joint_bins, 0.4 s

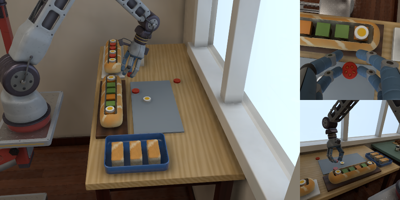R joints -29 34 102 9 67 -74, 666 262 116, -39 -5 -92, -14 99 0, 23, tips 18 -20 146, 18 19 146, -18 22 146, -18 -23 146. Torso joints 427. Base. Camera 651 -1032 779, 8 84 -54, 100 -9 0

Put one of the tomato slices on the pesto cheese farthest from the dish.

141 117 145 134 120 134 47 128 128 128 128 128 128 128 128 128 128 128 128 128 128 128 128
